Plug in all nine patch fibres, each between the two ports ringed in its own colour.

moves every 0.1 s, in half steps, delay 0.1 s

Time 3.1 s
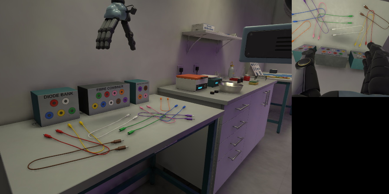C513 R471488463500600500435500424152t500408676i530590678m500590678r470590678e558353425

hold
Ri500503499r500503499
Ri500513494r500513494
Ri500520490r500520490
Ri500528482r500528482
Ri500522485r500522485
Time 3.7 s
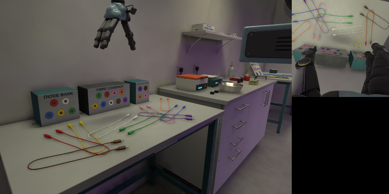C513 R471488463500600500435500424152t500408676i530605672m500590678r470605672e558353425

Ri500515489r500515489
Ri500508494r500508494
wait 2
R499502498t500504500m500497500
R496508498t500507500m500493500
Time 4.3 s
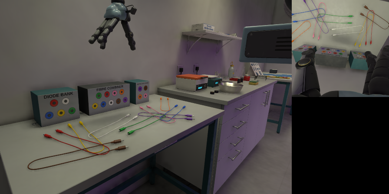C513 R471488463500600500435500424152t500407676i530624658m500590678r470624658e558353425

R493514498t500510500m500490500
R492518497t500511500m500489500
R488524495t500510499m500489499
R483530493t500508499m500489499
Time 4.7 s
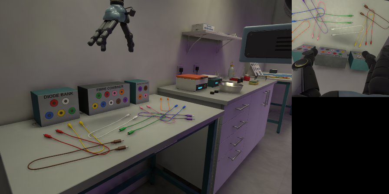C513 R470491462500600500435500424139t500417676i530624658m500580679r470624658e556354425

R479538492t500507499m500490499
R477542489501500502500t500506500m500490500
R475548487503502503500t500507500m500489500
R471550485502502506500t500508500m500488500
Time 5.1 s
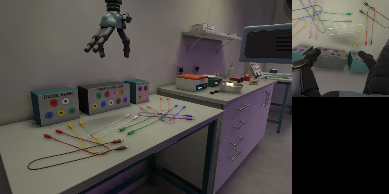C513 R465498460500600500435500424117t500426676i530624658m500567678r470624658e550358427

R470550487502502506500t500508500m500488500
R470550487504502507500t500509500m500488500
R471550485507504508500t500509500m500488498
R471548485508504509500t500509500m500488492
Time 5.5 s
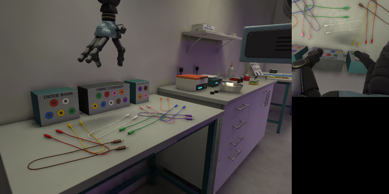C513 R459509458497600502434499425095t500434676i530624658m500553678r470624658e543364427

R473548484506504510500t500509500m500488488
R474548486506506510500t500509500m500489485
R471548485506506510500t500509500m500490489
R471548485508506512500t500510497m500490494
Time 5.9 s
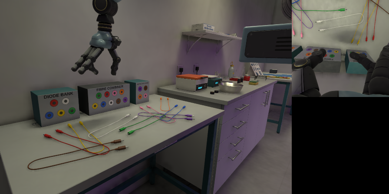C513 R453519455491599507431499428070t500444676i530624658m500537666r470624658e537368424

R471546485508504512500t500511492m500490498
R473546484509504511500t500512487m500494500
R471548485509506511500t500511484m500495500
R472550487509506511500t500510488m500496500
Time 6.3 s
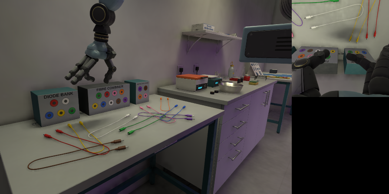C513 R447528452485598512429497430048t500455672i530624658m500527660r470624658e529373419

R472548487509506511500t500509494
R475548487509506511500t500507498
R474548486509506511500t500506500
R474550486509506511500t500505501
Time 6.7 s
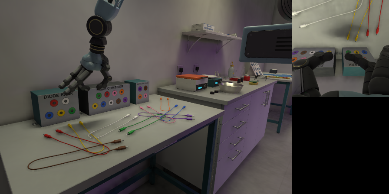C513 R440540449478596519425496434030t500468657i530624658m500522660r470624658e520380410

R475548487511506512500t500501501
R477548489512508514500t500504499i500499500m500493497r500499500
R478548487513508512500t500501500i500501499m500499500r500501499
R478550487512508511500m500499500
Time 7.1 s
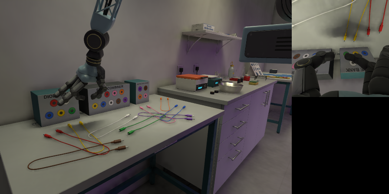C513 R435550447471592527422494437025t500472658i530623658m500521660r470623658e511390396

R481550490511506509500t500503500i500505496m500503501r500505496
R485550492511504509500
R489548494508504506500i500502498r500502498
R492544494505504506500t500501500
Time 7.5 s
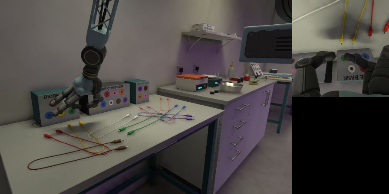C513 R431560445467588535420493440022t500475658i530624657m500521660r470624657e503403380

R495538497
R497532500
R499524498
R500518500
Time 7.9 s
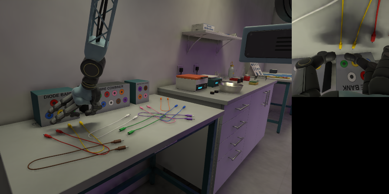C513 R429568444465586537419493442022t500476658i530625657m500521660r470625657e499412374

R500514500
R500512500
R500508500
R502506499
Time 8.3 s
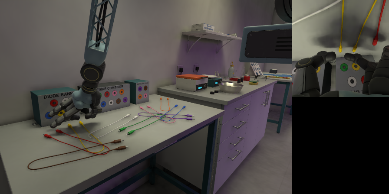C513 R429572444465586538419493442022t500476658i530625657m500521660r470625657e498415374

hold
R501502502
hold
hold
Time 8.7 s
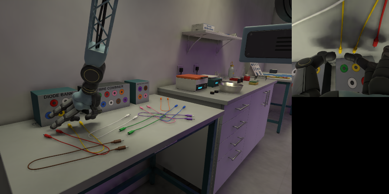C513 R429573444465586538419493442022t500476658i530625657m500521660r470625657e498416374

hold
R499502498
R496504501
R493506504
R493508504
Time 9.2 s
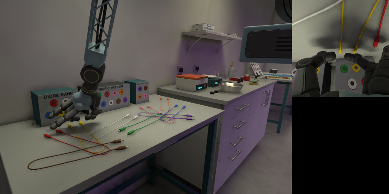C513 R429573444465586538419493442022t500476658i530625657m500521660r470625657e498417374

R496510501
R500510500
R500510500
R500510500
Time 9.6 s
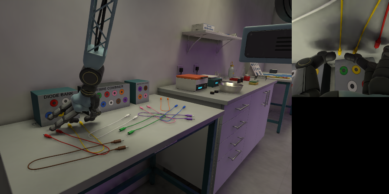C513 R428575445465586538419493442022t500476658i530625657m500521660r470625657e497419375

R500512500
R503512500
R503512500
R500510500
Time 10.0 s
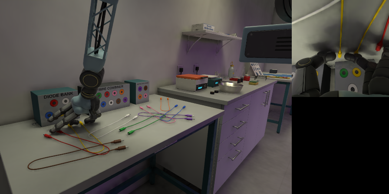C513 R428578445465586538419493442022t500476658i530625657m500521660r470625657e497421375

R500510500
R500500500
hold
hold
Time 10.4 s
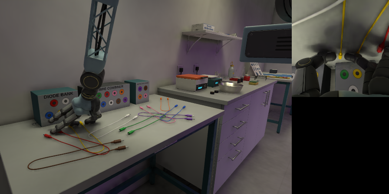C513 R428579445465586538419493441022t500476657i530625656m500521660r470625657e496422375

hold
hold
hold
R500500500502500499500t500503500m500497500
Rt500505500m500495500
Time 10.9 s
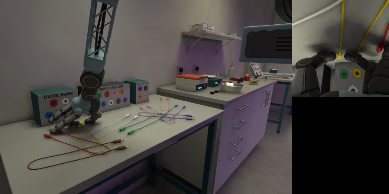C513 R428578445465586538419493442022t500476658i530625656m500521660r470625657e496421375

hold
Rt500504500m500495500
Rt500503500m500495500
Rt500503500m500495500
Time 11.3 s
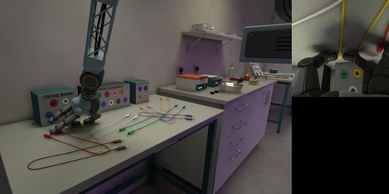C513 R428579445466586538419493442013t500480658i530625656m500517660r470625657e496422374

Rt500504500m500495500
Rt500504500m500495500
Rt500501500m500500501
Rt500502498i500497502m500495497r500498502
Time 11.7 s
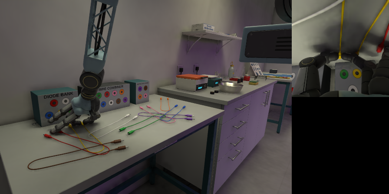C513 R428578445466586538419493441005t500483658i530625656m500512660r470625657e496422374

Rt500503498i500495504m500493496r500496503
Ri500495505r500496504
Rm500494497
Rt500504498i500494505m500493497r500496503
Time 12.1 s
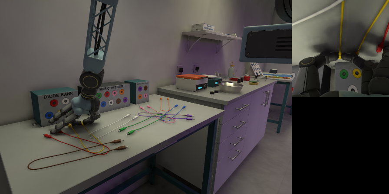C513 R428578444465586538419493441005t500483658i530624657m500512660r470621660e496422374

Ri500496504m500493496r500498502
hold
R501500502t500505497i500494505m500491495r500497502
Rt500506497i500495504m500490495r500499500
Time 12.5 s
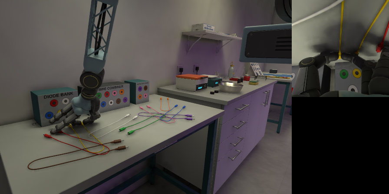C513 R428578444465586538419493441005t500483658i530623659m500511660r470620662e496421375

R500496500
R499484498t500507497i500495504m500489494r500504497
R499470496500500500500t500508496i500494505m500488493r500505496
R495460488491498508500i500494504m500487492r500504497
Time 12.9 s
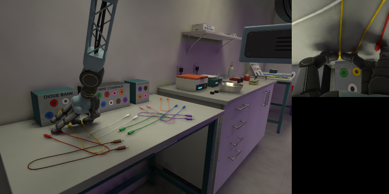C513 R428576444465586538419493441004t500483658i530619662m500511661r470615666e497420374

R494460481482494516500t500509495i500495504m500486492r500500499
R494466484476492524500i500494504m500485491r500497502e522440603
R493476483470492529500i500493505r500496503e523454621
R490480480467492532500t500510494i500495503m500484490r500492505e525470625
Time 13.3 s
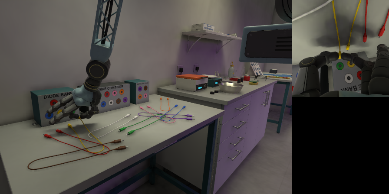C513 R426569440453585525423476440004t500484658i530612667m500511661r470615665e500409386

R488484481464488535500i500497502m500483490r500494504e524486628
R490486482459486536500t500511494m500482489r500496502e520508623
R488490484456486538500r500498501e515528617
R488498489456484538500t500512493m500481488e516548624
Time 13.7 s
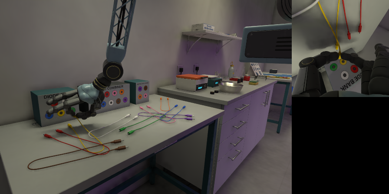C513 R423565436433574501438444445004t500484658i530608670m500511661r470609669e504406408

R485504498461486534500m500481487e516564622
R482510510472490522500e514558592
R481510514484494512500t500513492i500499500m500479486r500499501e508546557
R484510512492496507500r500498501e501532528
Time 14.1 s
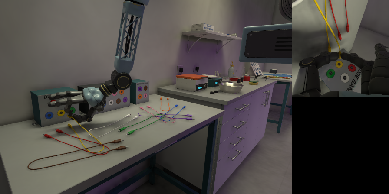C513 R419566435421558480454422457004t500484658i530608670m500511661r470608669e507416429

R491508511i500497501r500496502
Rt500511493i500493504m500482488r500493504
R498502501i500492504m500482489r500492504
Ri500492504r500492504
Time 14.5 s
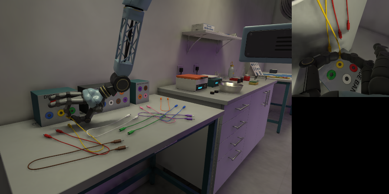C513 R418567437420555478457420458004t500484658i530603672m500511661r470603672e507420433

R500500500i500494503r500494503
hold
Ri500514492r500514492
Ri500520488r500520488
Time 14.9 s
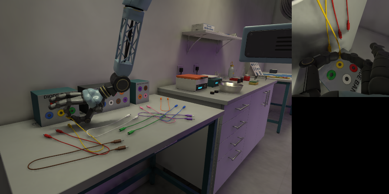C513 R418568437420555478457420458004t500484658i530597675m500511661r470596675e507420433

Ri500520487r500520487
Ri500517488r500517488
Ri500512491r500512491
Ri500508493r500509493
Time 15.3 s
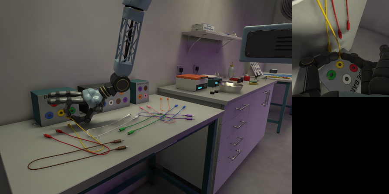C513 R418568437420555478457420458004t500484658i530621660m500511661r470621660e507420433

Ri500503497
hold
hold
hold
R490500506503506503500
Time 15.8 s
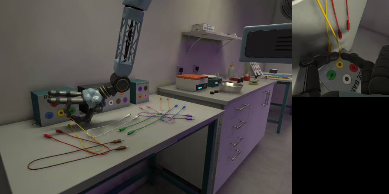C513 R418568437420555478457420458004t500484658i530623659m500511661r470626656e507420433

R479500513504510505500
R472500517504512505500
R472500522504512505500
R476500521
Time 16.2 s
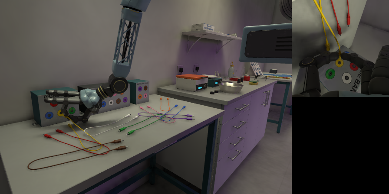C513 R413568439417554484456420459004t500484658i530623659m500511661r470626656e506422431

R480500520
R485498516501502502500
R489498512
R491498511
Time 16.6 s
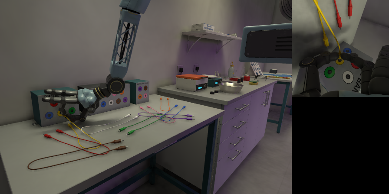C513 R409568443416553487456420459004t500484658i530623659m500511661r470626656e505424432

R491500511
R495500507
hold
hold
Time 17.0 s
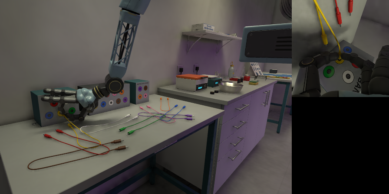C513 R408567445416553487456420459004t500484658i530623659m500511661r470626656e506424432

hold
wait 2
Rt500507496i500502498m500486492r500499501
R501498502497496497500t500505497i500501499m500493496r500497502
R501498502495492494500t500509495i500497502m500486492r500494505
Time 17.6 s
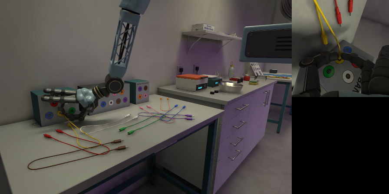C513 R408567445416553487456420459004t500484659i530623659m500511661r470626656e506424432

Rt500513492i500494505m500481488r500492507
R500498503t500515491i500492506m500477485r500492506
R497500503t500517489i500494505m500474482r500492506
R497500505t500515491i500495503m500478485r500492506
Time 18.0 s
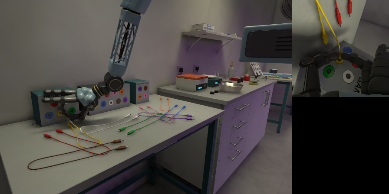C513 R408567445418555483455420459004t500484659i530615665m500511661r470620661e507424435

R494500508t500518488i500498501m500475482r500492506
R491500511t500520487i500498501m500472479
Rt500522485i500495503m500469476
Rt500523483i500494504m500467473
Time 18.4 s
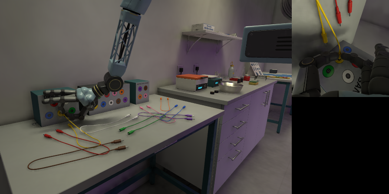C513 R407567445418554483456420459004t500484659i530609670m500511661r470617664e507424435

hold
Ri500496502
Ri500499500
Ri500511492r500509492
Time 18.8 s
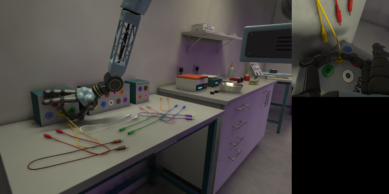C513 R407567446417554483456420459004t500484659i530603673m500511661r470617663e507425435

Ri500519487r500516485
Ri500519486r500517483
Ri500516488r500509491
Rr500498502
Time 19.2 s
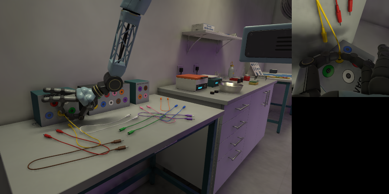C513 R407567446418554483456420459004t500484659i530617663m500511660r470630652e507425435

Rr500495505
Rr500496504
Rr500498502
hold
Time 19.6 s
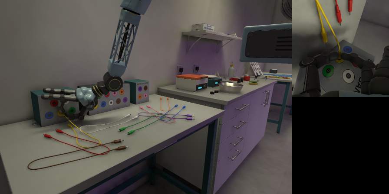C513 R407567446418555483455420459004t500484659i530626656m500511660r470626655e507424435

hold
R497500503501502502500t500516489m500477484
R497502500501504502500t500504498m500494497r500499500
R497502500501504502500t500499500m500500501
R500502500501502502500m500501500
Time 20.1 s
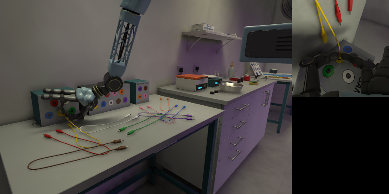C513 R407567446417554485455420459004t500483659i530626656m500511660r470623658e506424434

R502500499501502502500t500498500m500501500
R502502496m500502499r500502498
R509502486499496498500t500496500m500504500
R518502479497492497500i500500501m500505500
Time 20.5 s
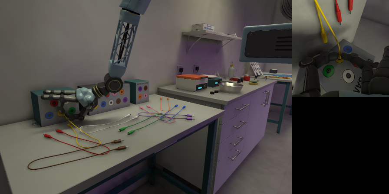C513 R407567446417554486455420459007t500482659i530626656m500512660r470619662e506424433

R523502477497492497500t500498499i500499501r500506495
R520502477496492498500t500500499r500505495
R511502485t500501499
Ri500502498r500503497
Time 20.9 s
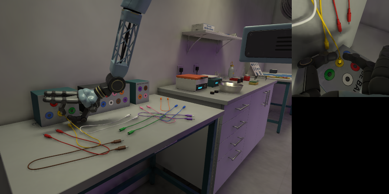C513 R411568440419555480457420459013t500480658i530623659m500516661r470622660e507423434

hold
Rt500501500
Rt500502500i500502498m500498500
Rt500505500i500502498m500494500
Rt500505500
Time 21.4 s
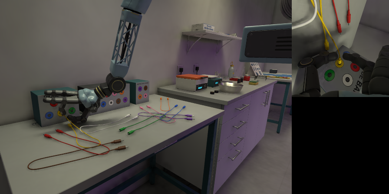C513 R411568440419555480457420459011t500481658i530622659m500516661r470625657e507423434

Rt500505500m500494499
Rt500504500m500494499
Rt500504500
Rt500504500m500496500
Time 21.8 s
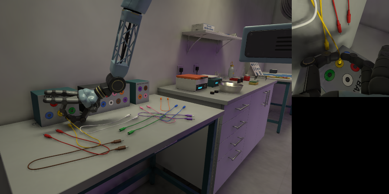C513 R411568440419555480457420459000t500486658i530622660m500509660r470625657e507423434

R498498504t500504500m500495500
R494498508t500505500m500495500
R489498512t500505499
R488498516t500509494i500501499m500486491r500497503
R487498519t500517488i500498502m500473480r500493506
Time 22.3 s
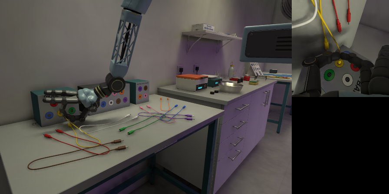C513 R410568441419555480457420459000t500489660i530622660m500508662r470625657e507424435

R489498518t500522482i500494505m500465469r500493506
R489498518t500522483i500492506m500465470r500492506
Rt500519486i500492506m500469475r500492506
R490496516t500517487m500472478r500492506
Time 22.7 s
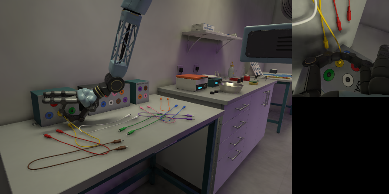C513 R410568442419555479456420459000t500490658i530617664m500507661r470618663e507424435

Rt500515489i500495503m500474481r500492505
Rt500513491m500478484r500493505
R488498516t500511493i500498501m500481488r500496502
R486498515t500512492i500498501m500480487r500497501
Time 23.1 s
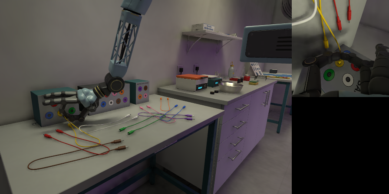C513 R410568442419555480456420459000t500490658i530609669m500507661r470608669e507424435

R486498515i500498501m500480486r500499500
Rm500479486
Rt500513491m500478485
Rt500514491
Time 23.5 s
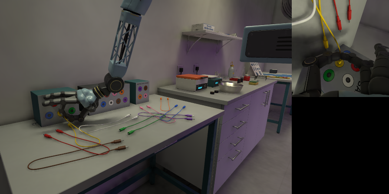C513 R409568442419555480456420459000t500489659i530607670m500507661r470606670e507425435

Ri500499500m500477484
Rt500515490r500499501
R486496518i500499501m500476483
R485496519i500499501m500475482r500498501
R486496520t500516489
R489496518i500498501m500474481r500498501
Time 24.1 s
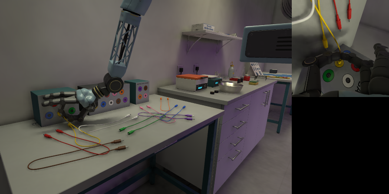C513 R408568442419555480456420459000t500489658i530605671m500507661r470605671e507425435

R490496516t500517488i500498501m500473480
Ri500498501r500498501
Ri500498501m500472479
R489496518t500518487i500498501m500472478r500498501
R487496522i500498501m500471478r500498501
Rt500519487i500498501m500471477
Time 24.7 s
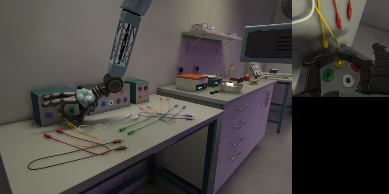C513 R408569442419555480456420459000t500489658i530602673m500507661r470602672e507425435

Rt500519486i500498501m500470476r500498501
Ri500498501r500498501
Ri500498501m500469475r500498501
R489496518m500470476
R494498508t500511491i500506497m500480485r500507497
R500500500t500497497i500518489m500501495r500518489
R504498502t500487500i500520487m500514499r500522486
